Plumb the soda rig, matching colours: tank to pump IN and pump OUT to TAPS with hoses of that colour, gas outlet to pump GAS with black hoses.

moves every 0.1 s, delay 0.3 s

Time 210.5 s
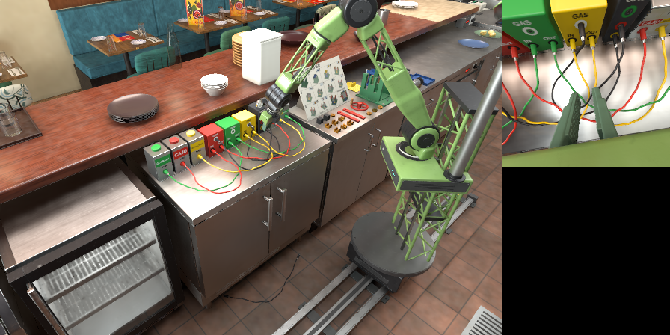C538 R518728614479592534569489572021e603579593

R500495477497498502500
R500498491
hold
hold
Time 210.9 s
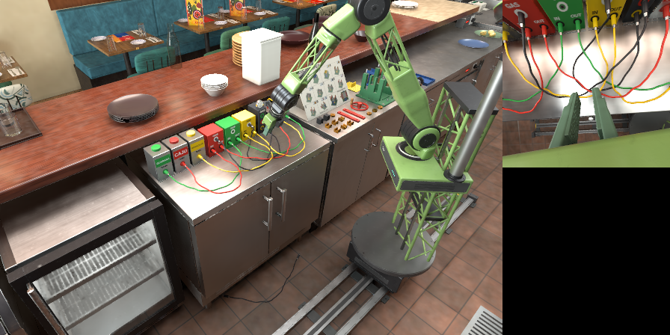C538 R518722593472592527566499575021e609575584

R500500500
R500502507501501500500
R500505520502502498500
R500509534503502497500
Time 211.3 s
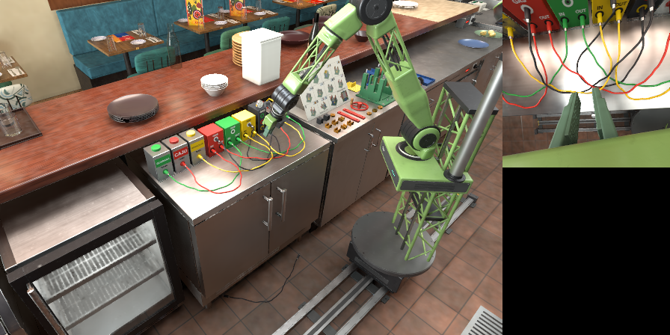C538 R518721591471592525565500576021e610574583

R501512546505503496500
R501514552505503495500
R500515554505504495500
R501514554506504495500
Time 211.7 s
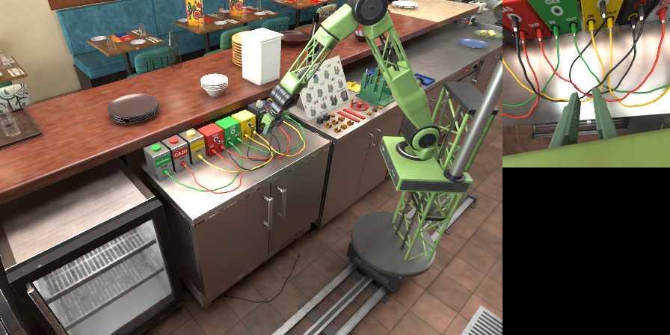C538 R518724601474592529567496574021e608576587

R501514553506504495500
R501515554506504495500
R501514554505504495500
R500515552505503495500
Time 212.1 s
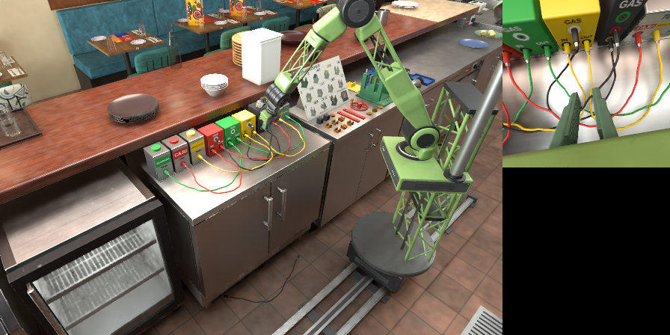C538 R518730624483591538570485570021e601580596

R501516549505503495500
R500518540504502496500
R500519527502501498500
R500519517501501499500
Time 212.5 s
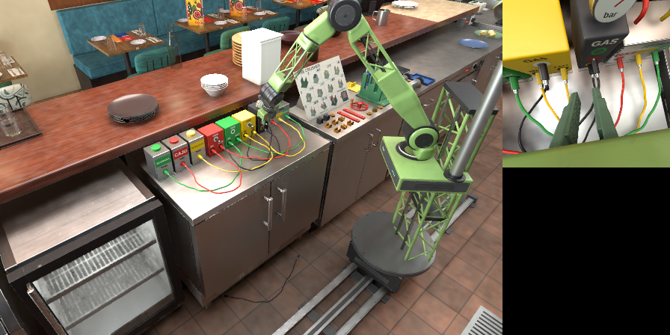C538 R518737647492589544572474564021e593587608

R499518512
R499513508
hold
hold
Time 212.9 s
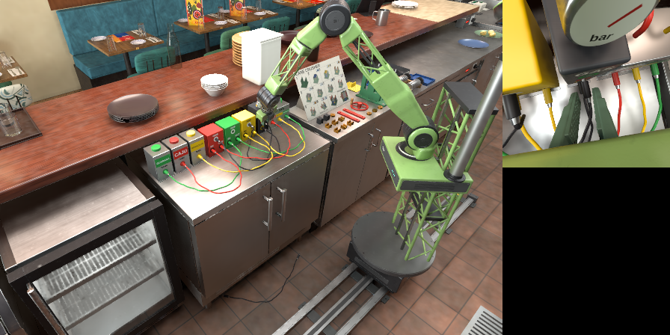C538 R518745658496588547573471562021e587593615

hold
hold
R500500500500500500479
hold
hold
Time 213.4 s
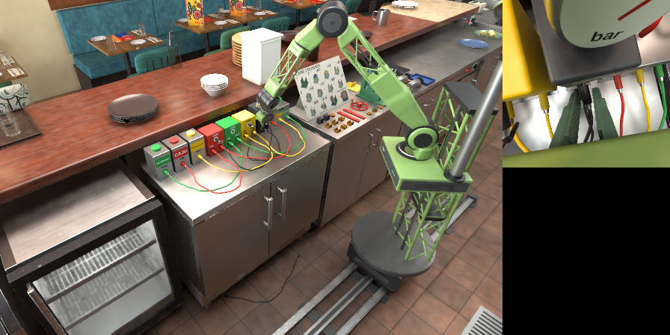C538 R518747659496588547573471562021e585596617

hold
hold
hold
hold
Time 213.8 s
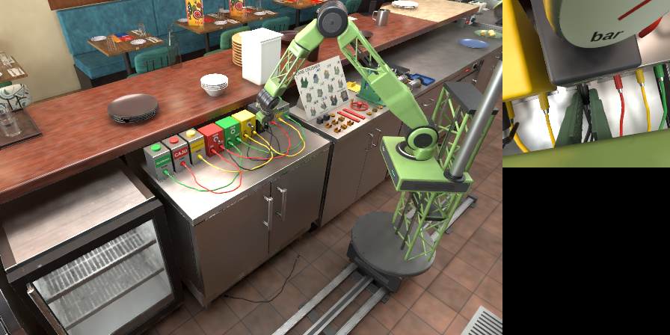C538 R518747659496588547573470562013e585596617

hold
R497501505503499502500
R494501510505498504500
R492502512506498505500
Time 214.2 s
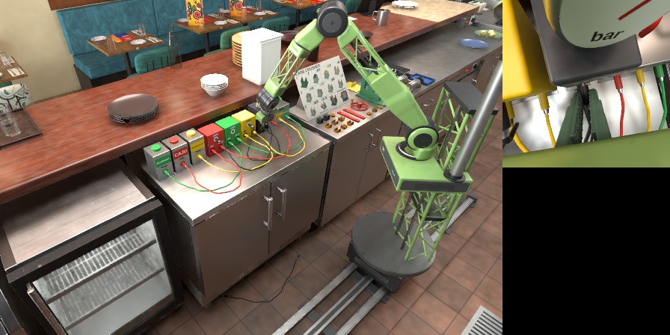C538 R518747659496588547573470562012e585596617

R491502514507497506500
R490502514508497506500
R490503515507497506500
R491503514503498503500
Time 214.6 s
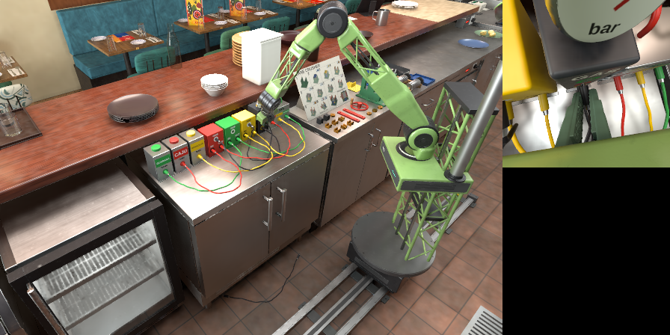C538 R518747659492585551573470562012e584596616

R492503513499500500500
R493503512498501498500
R495503510497502497500
R495503510497502498500
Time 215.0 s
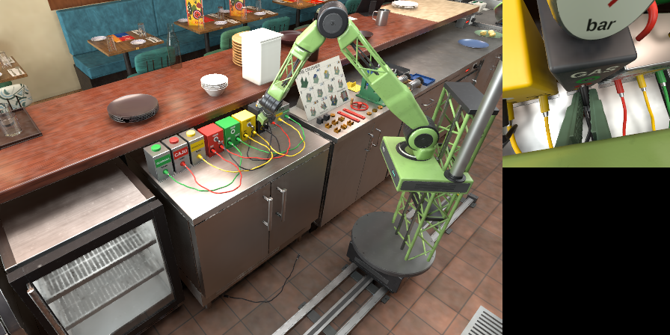C538 R517747660488583554573471562012e584596615

R495502509498501498500
R497502505498501498500
R499501502499501498500
R501501500499501498500
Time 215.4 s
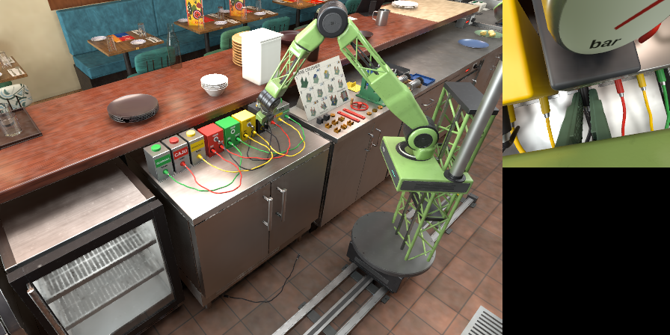C538 R517747660492587549573471562012e584596617

R502501499
hold
hold
R502501499499501499510
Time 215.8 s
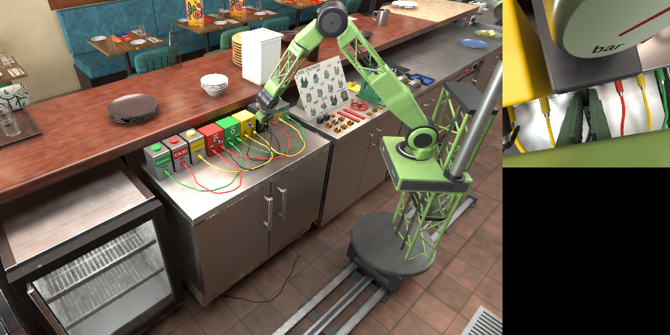C538 R517747660494588548573471562012e584596617

R502501499499500499509
hold
R500500500
hold
hold
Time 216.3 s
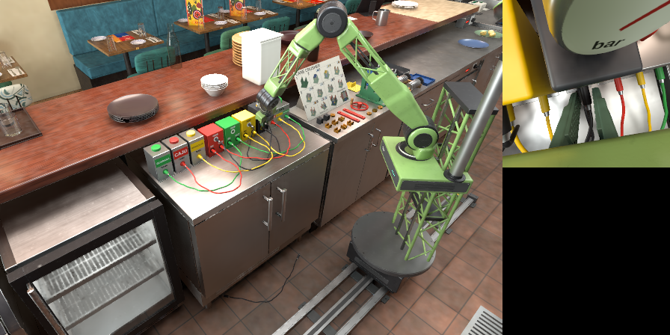C538 R517747660495588547573471562021e584596617

R500495497
R501485491
R501478480499500501500
R501477468498499503500
R500480459497498504500
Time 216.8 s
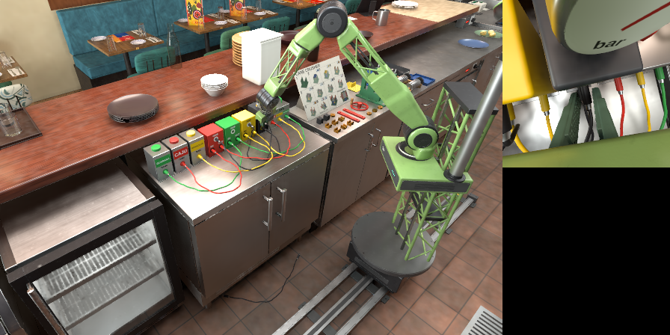C538 R517747659495588547572470562021e585595617

R500483453496497504500
R500486451496497504500
R500486451495497505500
R500486450495496505500
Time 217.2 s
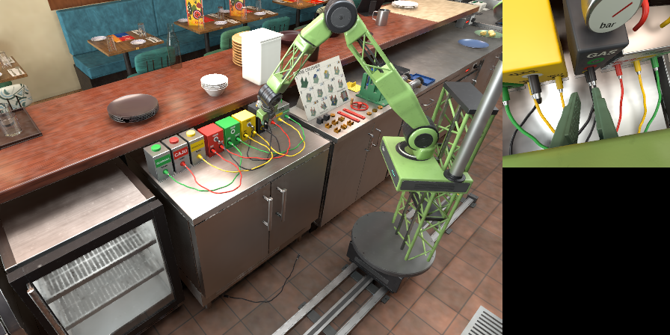C538 R518737647491589545572475564021e592588609

R499486451495496504500
R499487450495497504500
R500486451495497505500
R500486451495497505500
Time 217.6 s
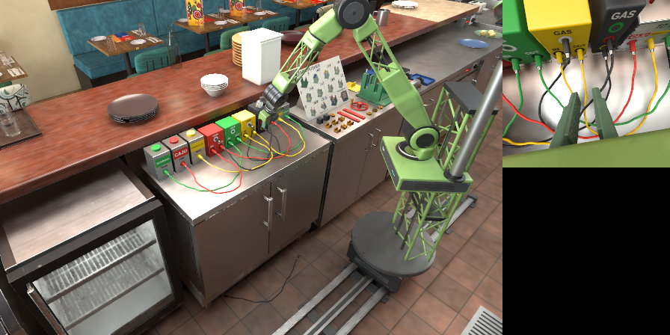C538 R518731626483591538570484569021e599582599

R499487453495497504500
R499489460495497503500
R501492470496498503500
R500496482
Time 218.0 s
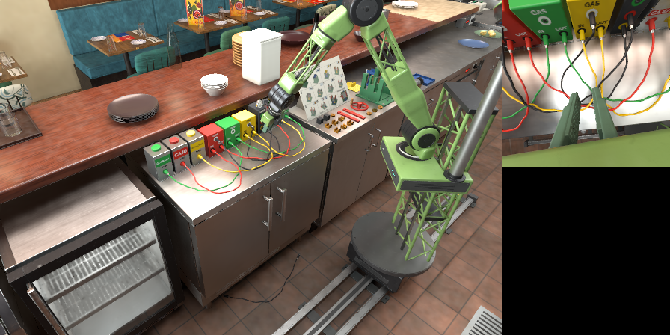C538 R518725605475592531568494573021e606577589

R500498492499499500500
hold
hold
hold
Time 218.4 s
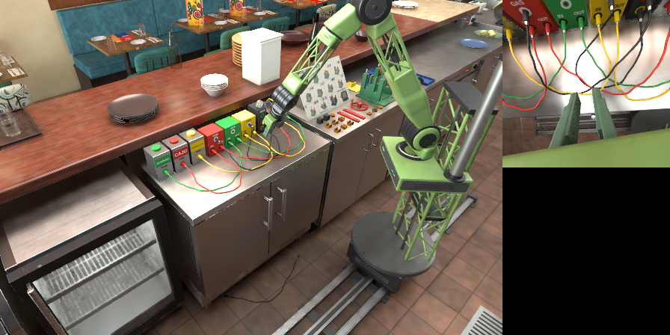C538 R518722591471592526566500575021e610574583

B498499501
B494494503
B487487506
B479480510
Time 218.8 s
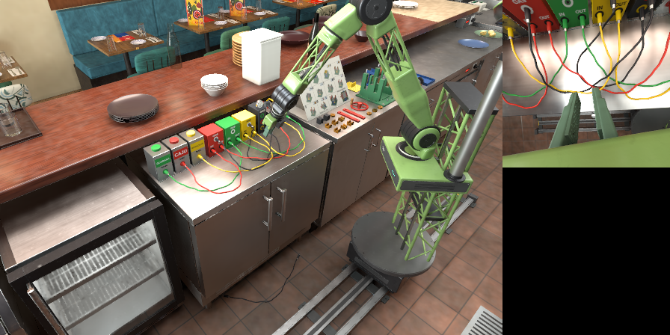C538 R518721591471592525565500576021e610574583

B473473514
B467468517
B461464518
B456461521
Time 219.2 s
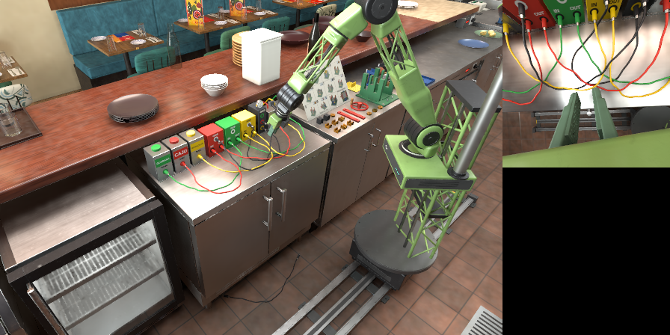C538 R525721592470592525564500577021e615574586

B452458523
B449456524
B446456524
B445457524
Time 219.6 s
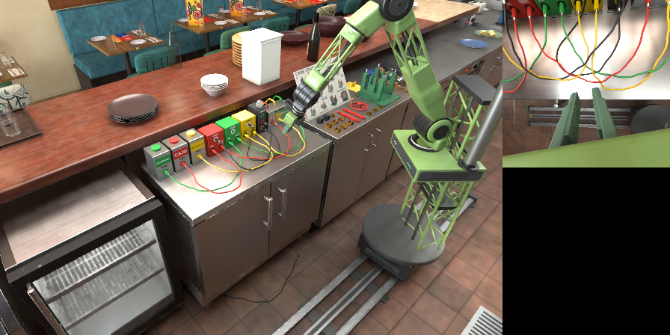C538 R543721596469592523559500581021e633574594

B446458524
B447460524
B449464522
B452468520
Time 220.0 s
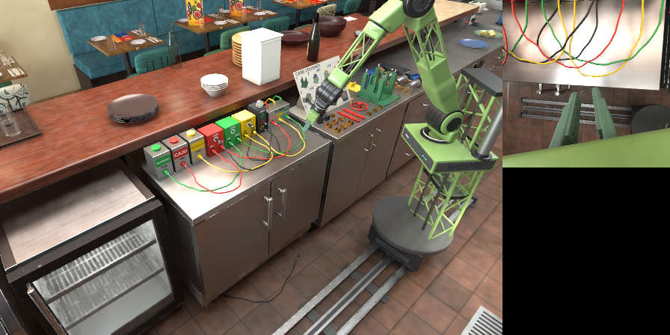C538 R567721601467592521553500585021e657574606

B458472518
B464477516
B470482513
B478486509
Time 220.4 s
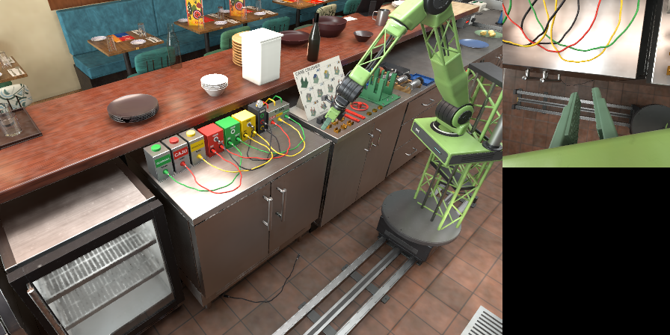C538 R590721605466592519548500588021e679574616

B486492505
hold
hold
hold
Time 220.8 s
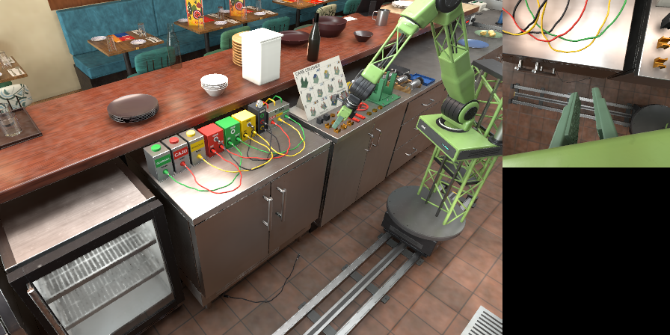C538 R602721608465592517545500590021e692574623

hold
hold
hold
hold
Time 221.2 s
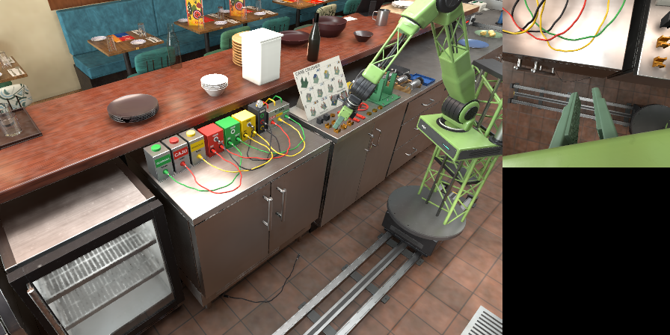C538 R602721608465592517544500590021e693574623

hold
R500503500
R500507500e500508500
R500513500e501514500
R500518500e501519500
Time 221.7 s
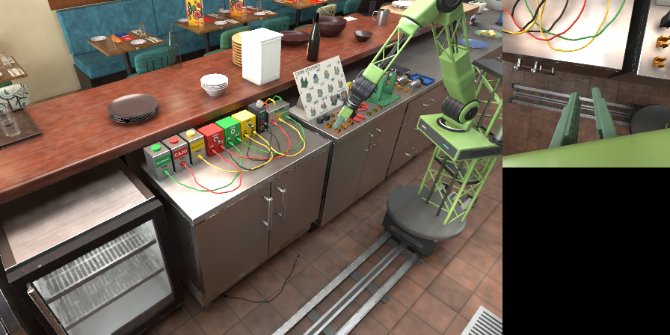C538 R602721608465592517544500590021e694574623

R500522500e499521500
R500526500e497524499
R500525500e498523499
R500522500e499522500
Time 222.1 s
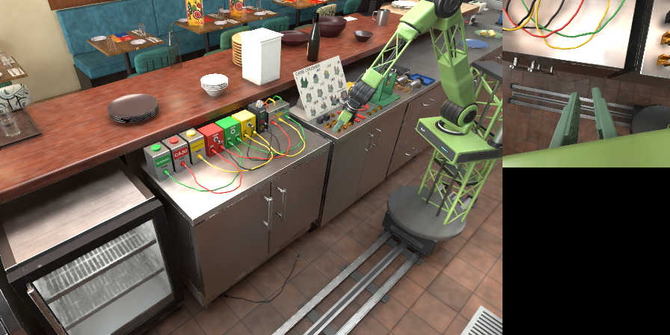C538 R602728608465592517544500590021e693579623

R500521500e500521500
R500521500e500521500
R500522500e500521500
R500522500e499522500
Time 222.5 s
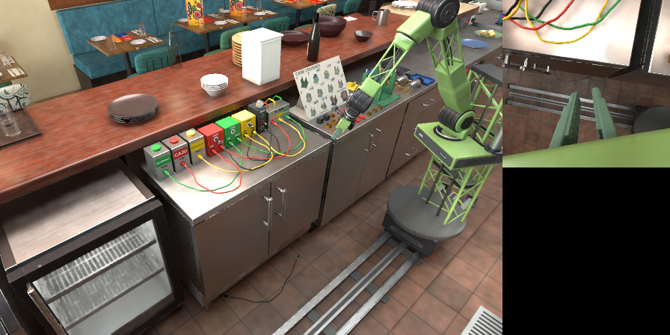C538 R602738608465592517544500590021e693589623

R500521500e500521500
R500521500e500521500
R500520500e501520500
R500520500e500521500
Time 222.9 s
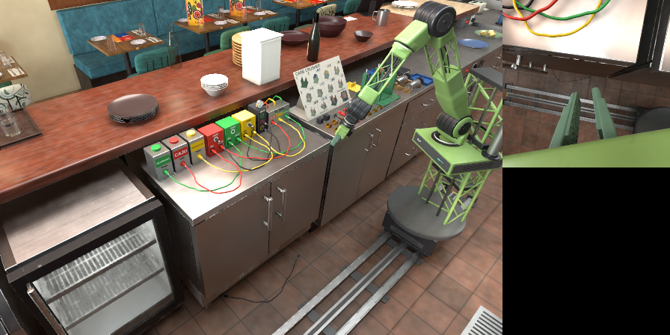C538 R602748608465592517544500590021e692598623

R500520500e500521500
R500521500e500521500
R500521500e500521500
R501520499e501521500
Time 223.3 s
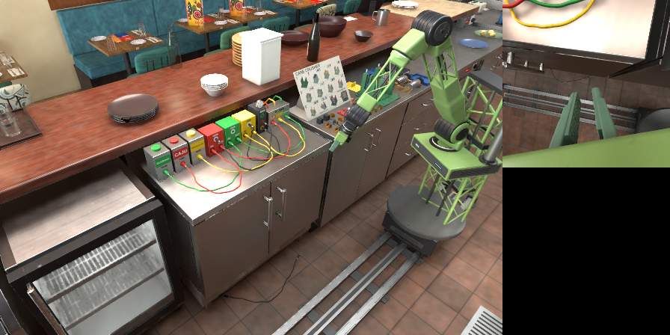C538 R602756608465592517545500590021e693607623

R500521499e501521500
R500522500e500522500
R500522501e500521500
R500518500e502520501
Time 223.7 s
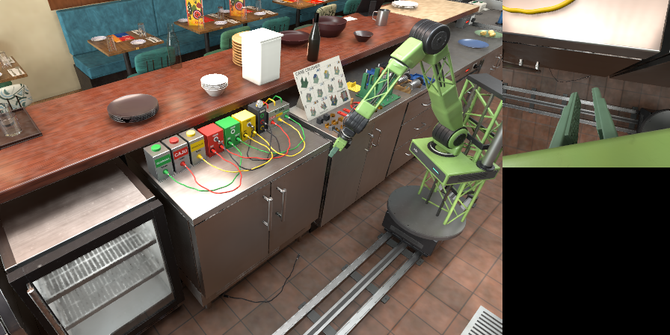C538 R603765607465592517544500590021e693616623

R500513500e504517502
R500508500e503511501
hold
hold
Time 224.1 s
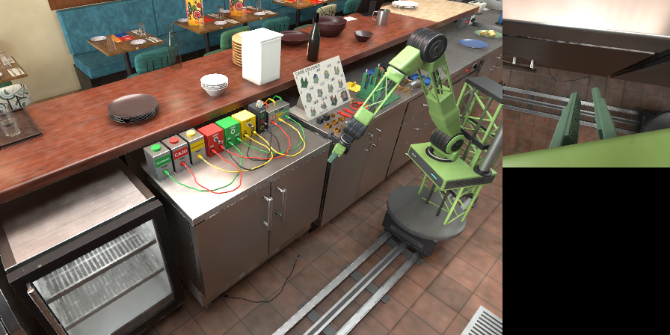C538 R602774607465592517545500590021e693625623

hold
B501500507
B501500523
B500500538
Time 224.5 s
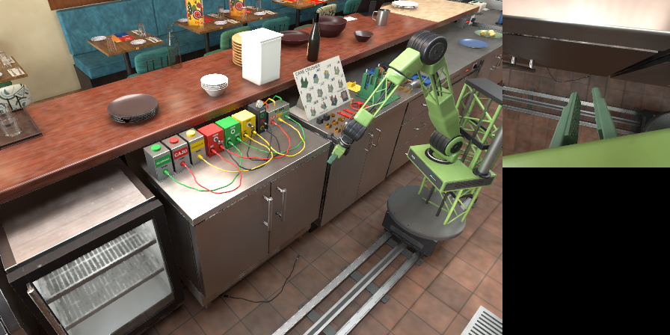C538 R602775608465592517544500590021e694628623

B500500542
B500500533
hold
hold
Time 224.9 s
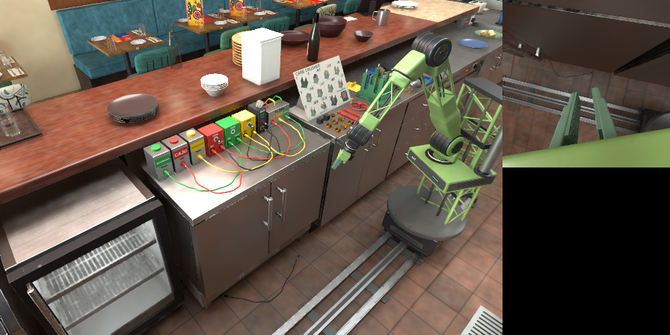C538 R607775593464592515537500593021e696628617

hold
hold
hold
R498513500501503499506
